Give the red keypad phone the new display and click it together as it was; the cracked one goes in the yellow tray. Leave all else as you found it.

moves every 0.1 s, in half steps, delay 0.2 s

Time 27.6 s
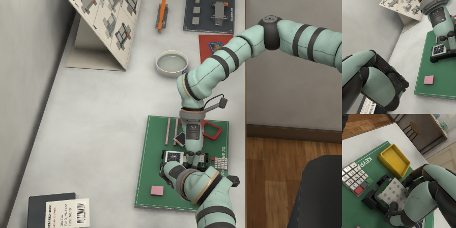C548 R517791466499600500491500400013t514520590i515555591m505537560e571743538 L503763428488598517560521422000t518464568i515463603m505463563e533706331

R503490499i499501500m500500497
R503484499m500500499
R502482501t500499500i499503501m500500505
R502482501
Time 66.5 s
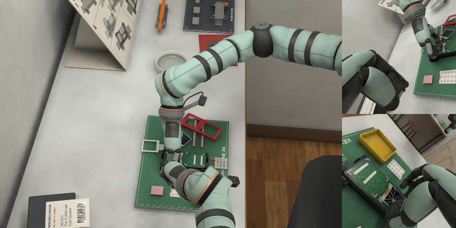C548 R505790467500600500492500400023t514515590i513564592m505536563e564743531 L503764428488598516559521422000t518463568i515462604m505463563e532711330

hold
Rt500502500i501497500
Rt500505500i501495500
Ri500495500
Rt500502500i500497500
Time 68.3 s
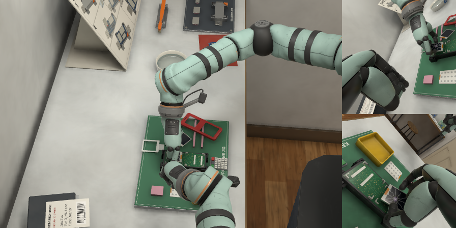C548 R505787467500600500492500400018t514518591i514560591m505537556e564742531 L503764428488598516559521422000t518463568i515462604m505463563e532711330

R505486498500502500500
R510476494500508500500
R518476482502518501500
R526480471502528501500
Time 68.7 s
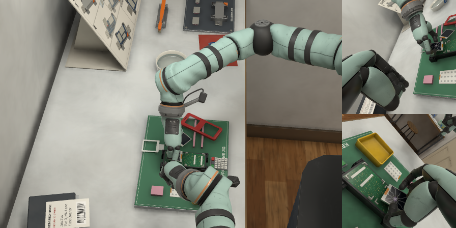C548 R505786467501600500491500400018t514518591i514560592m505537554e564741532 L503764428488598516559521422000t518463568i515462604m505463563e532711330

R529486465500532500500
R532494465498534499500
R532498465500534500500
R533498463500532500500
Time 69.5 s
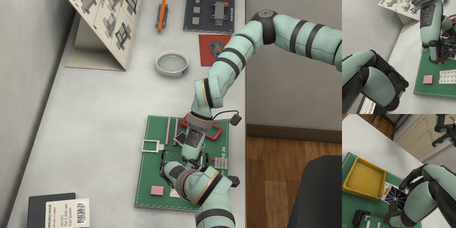C548 R516783453500600501448501415018t514518591i514560592m505537554e566736536 L503764428488598516559521422000t518463568i515462604m505463563e532711330

R528512467499530502500
R524520474497526501500
R514522485498516499500
R508522493500506500500
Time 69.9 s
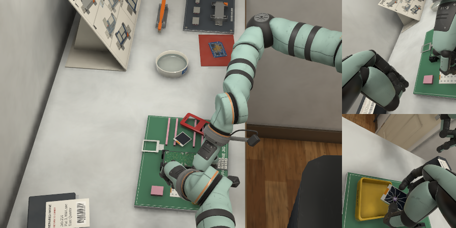C548 R523784446500600501428500430018t514518591i514560592m505537554e563737532 L503764428488598516559521422000t518463568i515462604m505463563e532711330

R505512498
hold
hold
R502498501
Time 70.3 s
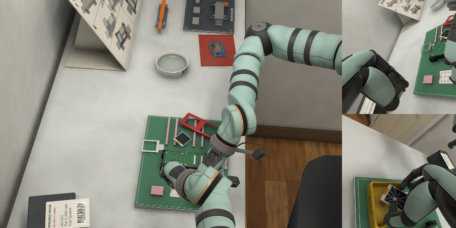C548 R525789443500600500423500436018t514518591i514560592m505537554e563742530 L503764428488598516559521422000t518463568i515462604m505463563e532711330

hold
R499506502
R499512502
R500516500
R500518500500500500500
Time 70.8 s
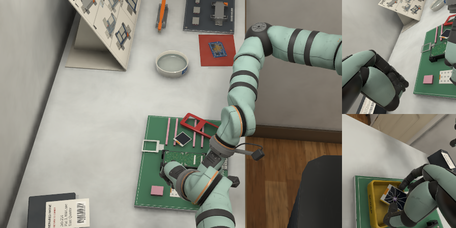C548 R524790444500600500423500436018t514518591i514560592m505537554e563742530 L503764428488598516559521422000t518463568i515462604m505463563e532711330

R502514501
R502508501t501502499i500497499
R502504501t500501500i500499500
Rt500499500i500501500
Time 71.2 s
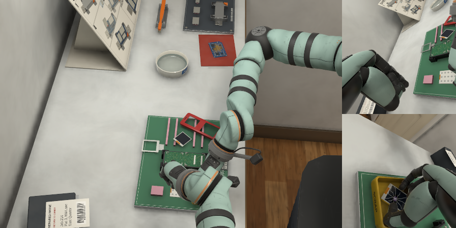C548 R524794443500600500423500436018t514518591i514560592m505537554e564745529 L503764428488598516559521422000t518463568i515462604m505463563e532711330

Rt499498500i500502500
Rt499497500i500503500
hold
hold
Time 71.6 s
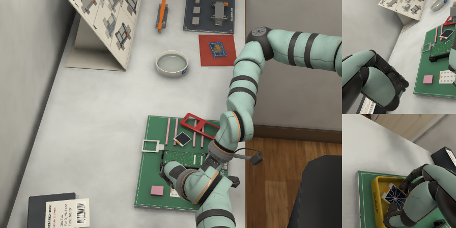C548 R524794443500600500423500436018t514518591i514560592m505537554e564745529 L503764428488598517559521422000t518463568i515462604m505463563e532711330

Rt499496500i500504500
hold
R502496501t499495500i500505500
R502490501
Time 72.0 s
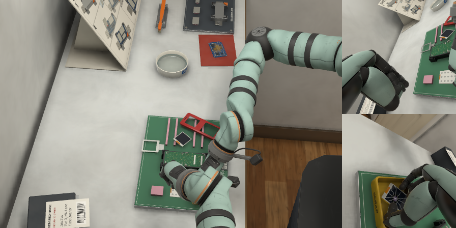C548 R524794443500600500423501436018t514518590i514560591m505537554e564745529 L503764428488598517559521422000t518463568i515462604m505463563e532711330

R504482502t499495500i500506501
R504476502t499499500i499502501m500500501
R503470499t500502500i500499500m500499504
R501470498m500500505
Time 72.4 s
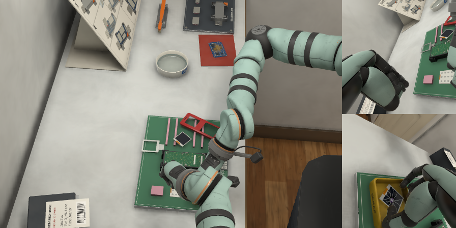C548 R524793444500600500423500436025t513514591i514564591m505537554e564744530 L503764428488598516559521422000t518463568i515462604m505463563e532711330

R502480501i500498500m500500505
Rm500500504
hold
R503498499m500500502
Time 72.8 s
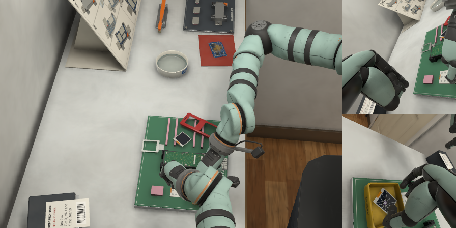C548 R524788444500600500423500436022t513515591i514563592m505537560e563741530 L503764428488598517559521422000t518463568i515462604m505463563e532711330

R502496501t500498500i500502500m500500501
R501488507500506500500
R496480516500514500500
R492484534500530500500
R487490547500544500500
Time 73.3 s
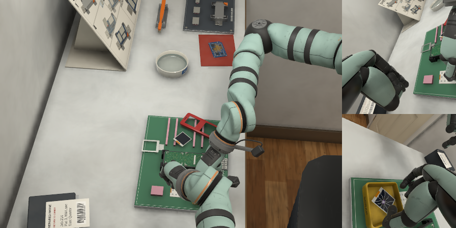C548 R524786445500600500421500439024t513514591i514565592m505537562e563740530 L503764428488598517559521422000t518463568i515462604m505463563e532711330

R486494554502552501500
R484496557502554501500
R484498557500554500500
R485498555500556500500e502486505
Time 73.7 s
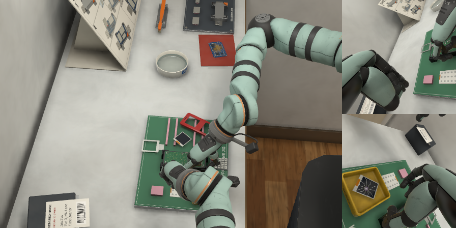C548 R520785455500600500405500469025t514514591i514565592m505537562e565738534 L503764428488598516559521422000t518463568i515462604m505463563e532711330

R485498555502556501500
R484498557502556501500
R484496557502556501500
R484496557503554499500
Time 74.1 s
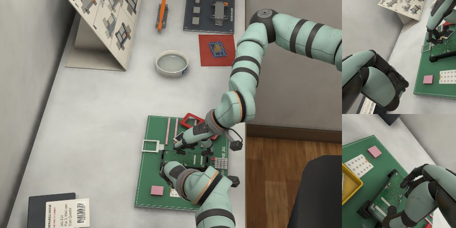C548 R516785468500600500401500511025t514514591i514565592m505537562e566735536 L503764428488598516559521422000t518463568i515462604m505463563e532711330

R485498555503554499500
R484502553502554501500
R488514545502546501500
R492526534502534501500
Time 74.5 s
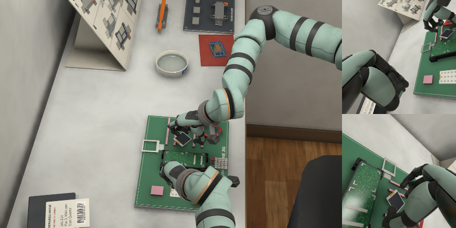C548 R512785480500600500414500551025t514514591i514565592m505537562e565733536 L503764428488598516559521422000t518463568i515462604m505463563e532711330

R496530521500518500500
R501524507500506500500
R502512501
hold
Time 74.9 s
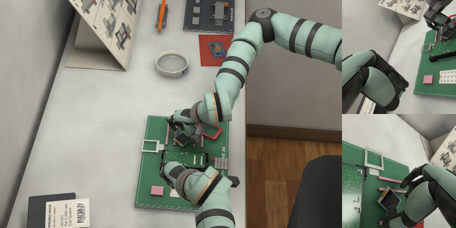C548 R510791487500600500427500568025t514514591i514565592m505537562e565734535 L503764428488598516559521422000t518463568i515462604m505463563e532711330

hold
hold
R504502500507498508500
R504508500513498514500
R504510500511498513500
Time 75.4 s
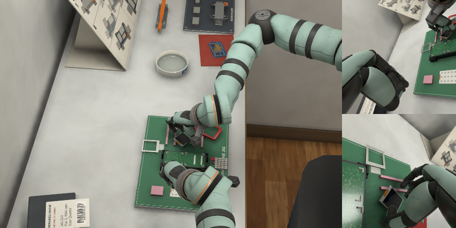C548 R510792487500600500427500568025t514514591i514565592m505537562e565735534 L503764428488598516559521422000t518463568i515462604m505463563e532711330

R504510500509498509500
R502508501506500505500
R502504501
R502504501
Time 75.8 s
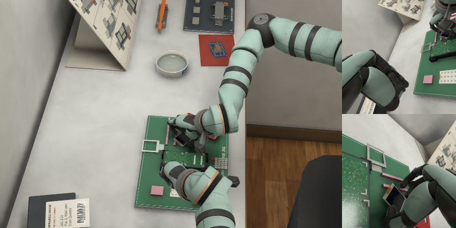C548 R510795487491599509426488566025t514514591i514565592m505537562e564738533 L503764428488598516559521422000t518463568i515462604m505463563e532711330

Rt500502500i500497499
Rt500504501i500495500
Rt501504500i500495500
Ri501495500
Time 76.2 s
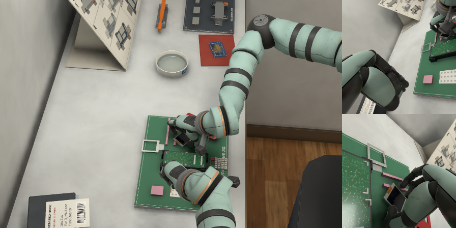C548 R510795487491599509426487566024t513514590i514565592m505537562e564738533 L503764428488598517559521422000t518463568i515462604m505463563e532711330

Rt501503500i501495500
hold
Rt501504500
Rt501504500
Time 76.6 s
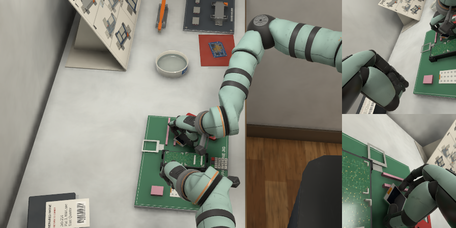C548 R510795487491599509426487566018t514517590i515558591m505537562e564738533 L503764428488598517559521422000t518463568i515462604m505463563e532711330

Rt500505500
Rt500505500
Rt500501500i500498499
Rt500502499i500496498m500500497
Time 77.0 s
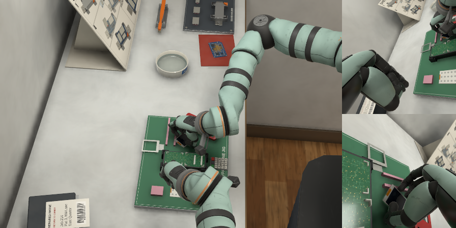C548 R510795487491599509426487566014t514520590i515556592m505537562e564738533 L503764428488598517559521422000t518463568i515462604m505463563e532711330

Ri500496499
R502498501t500503499i500496499
R504496500m500500497
R503490499t500501501i499503501m500500503
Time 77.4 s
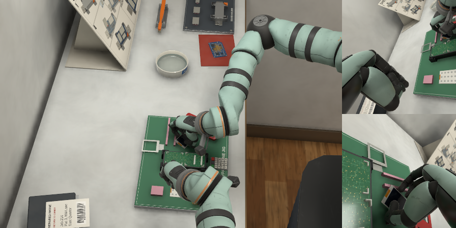C548 R510795487491599510426487566011t514522590i515553590m505537560e564738533 L503764428488598516559521422000t518463568i515462604m505463563e532711330

R502484501m500499503
R502482501
R503482499m500500502
Rm500501501
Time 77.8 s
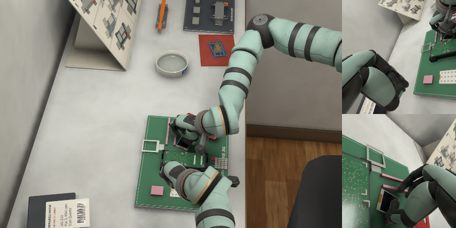C548 R510794487491599510426487566009t514524590i515553591m505536560e564737533 L503764428488598516559521422000t518463568i515462604m505463563e532711330

R502494501
hold
hold
R506498505496490498500t500503500i500498500
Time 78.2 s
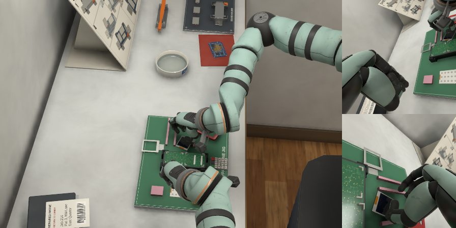C548 R510792487490599510426486566010t514524590i514555591m505537562e564736533 L503764428488598516559521422000t518463568i515462604m505463563e532711330

R508498511494480495500t501505500i501495500
R509498514495476493500
R509498514493474492500t500503500i500495500
R509498514493474492500i500495500
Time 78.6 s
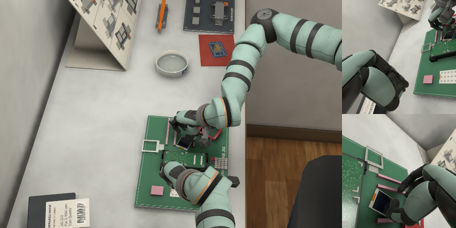C548 R511792489493600506420490559005t515527590i515553591m505537562e567736536 L503764428488598517559521422000t518463568i515462604m505463563e532711330

R509500514495476493500
R508504511495480493500t500502500
R505508507496486495500t500503500i500499500
R503510504t500499500i500499500
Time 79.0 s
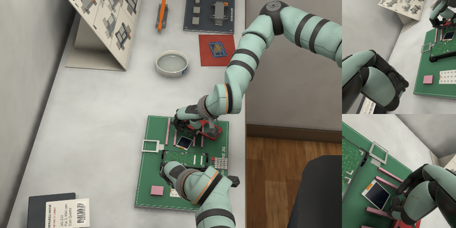C548 R512792491497600502410497544001t515529590i515548592m505537562e573735543 L503764428488598516559521422000t518463568i515462604m505463563e532711330

R504514502t501502499i501496499m500500498
R502512501t500500499i500499500m499500500
R503506499500500500500t500503499i500498499m500500499
R501500494500494500500t500501501i500502501m500500501
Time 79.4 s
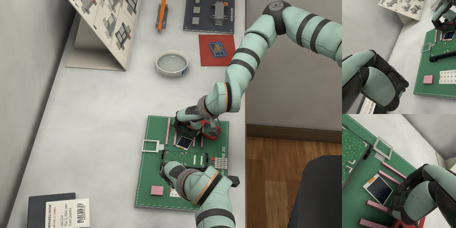C548 R513796492499600500408500539000t515530590i516545591m505537562e575736545 L503764428488598516559521422000t518463568i515462604m505463563e532711330

R499498488500488500500t500501501
R497498487500482500500
R497498485500480500500t500500501e498494499
R497498485500480500500
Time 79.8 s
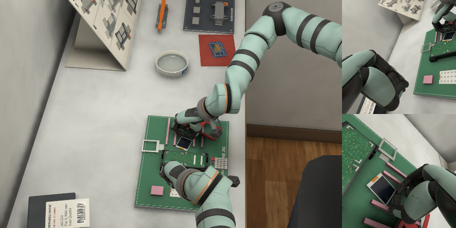C548 R513796490500600500405500533000t515532590i516546592m505537562e575736544 L503764428488598516559521422000t518463568i515462604m505463563e532711330

R497498485500478500500i499502500
R497500485500478500500
R497500485500480500500
R499500488500484500500
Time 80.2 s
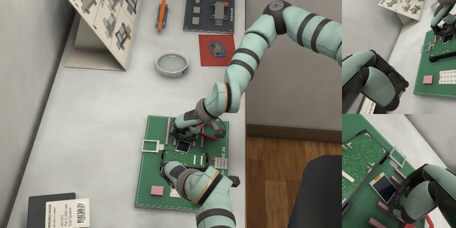C548 R512796487500600500401500517000t515532591i516545591m505537562e575735545 L503764428488598516559521422000t518463568i515462604m505463563e532711330

R499500493498490499500i499503502
R500494496i499503502
R501488498
R501484498
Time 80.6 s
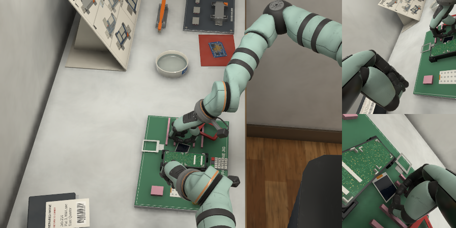C548 R511796485500600500400500507000t515532591i516546591m505537562e575735545 L503764428488598516559521422000t518463568i515462604m505463563e532711330

R504482497t500497500i500502500
R503486495t500491499i499507499
R500492491t499486499i499512499
R500496487t499486499i498515499
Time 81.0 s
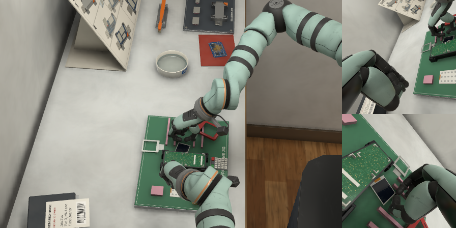C548 R511793485500600499400500507000t515531591i515549592m505537562e575734545 L503764428488598516559521422000t518463568i515462604m505463563e532711330

R502496487500502500500t499489501
R502496487t499494500i499506500
R502496487
R502498487
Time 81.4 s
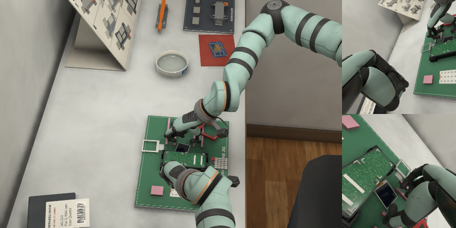C548 R511793482500600499400500507022t514516590i513564591m505537562e574734543 L503764428488598516559521422000t518463568i515462604m505463563e532711330

R502498487500502500500t500499500
R501496489
R502496492
hold
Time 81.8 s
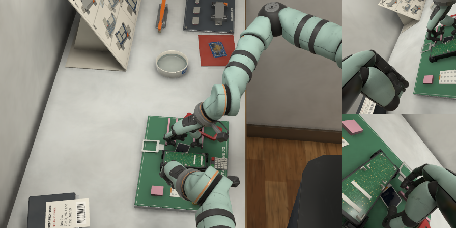C548 R511793479500600499400500508024t513514590i513565591m505537562e572735542 L503764428488598516559521422000t518463568i515462604m505463563e532711330

hold
hold
R497502501502514501500
R495506502502526501500
R496510500502520501500
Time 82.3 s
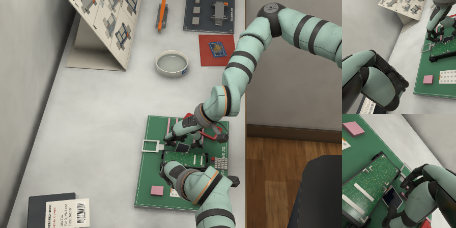C548 R511793479500600499400500508025t513514590i513565591m505537562e571735541 L503764428488598516559521422000t518463568i515462604m505463563e532711330

R500512500502510501500
R503512499500504500500
R502508501
hold
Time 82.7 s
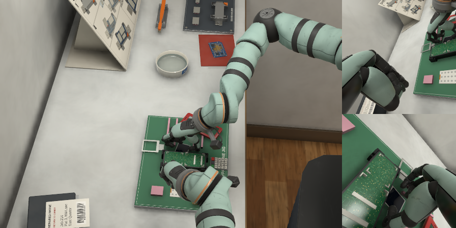C548 R509795479500600501403500522025t513514590i513565591m505537562e569737538 L503764428488598516559521422000t518463568i515462604m505463563e532711330

hold
Rt500502500i500497500
Rt501508500i501495500
Rt501509500
Rt500503500i500495500
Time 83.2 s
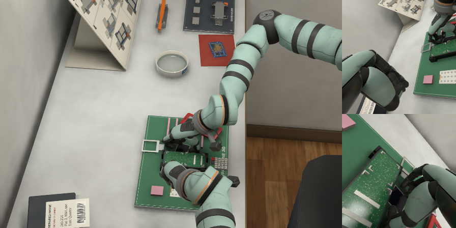C548 R509797479500600500403500523024t513514590i513565591m505537562e569738538 L503764428488598516559521422000t518463568i515462604m505463563e532711330

Rt499496500i500499500
Rt499498499i500497499m500500499
Rt500501499i500497499m500500497
R503496499t501503499i501496499
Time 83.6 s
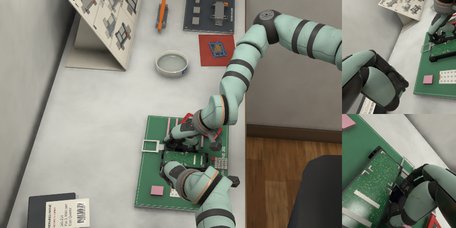C548 R509797479500600500403500523019t514518591i514560592m505537562e569738538 L503764428488598516559521422000t518463568i515462604m505463563e532711330

R502492501t501504499m500500497
R503488504i500496499m500500497
R504486505
R504482506i501495499m500500497
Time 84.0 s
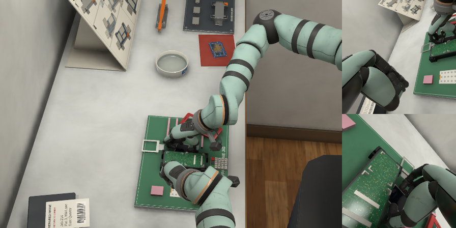C548 R509796479500600500403500523018t514517590i514560591m505537559e569738538 L503764428488598516559521422000t518463568i515462604m505463563e532711330

R502482505
R503488504
Rt499503499m500500498
hold
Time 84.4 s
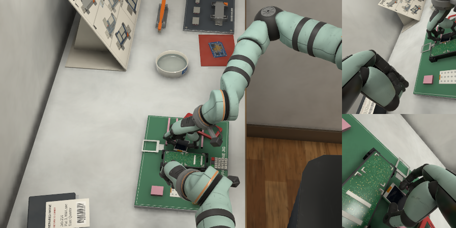C548 R510793480500600500403500523018t514518590i514560592m505537556e569736539 L503764428488598516559521422000t518463568i515462604m505463563e532711330

R500496500
R500494500
R503484499
R503474499500498500500e496480503
